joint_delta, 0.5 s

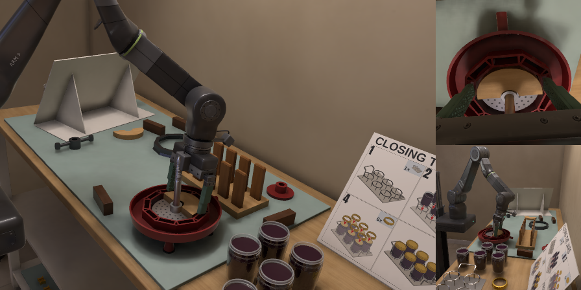R joints 25 47 81 -5 60 -23, 485 -289 91, -16 0 -99, 0 -100 0, 110. Torso joints 520. Base. Camera -44 -929 600, 63 66 -40, 75 -66 10

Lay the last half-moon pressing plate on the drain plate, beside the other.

R462468509513524560500 B500500500
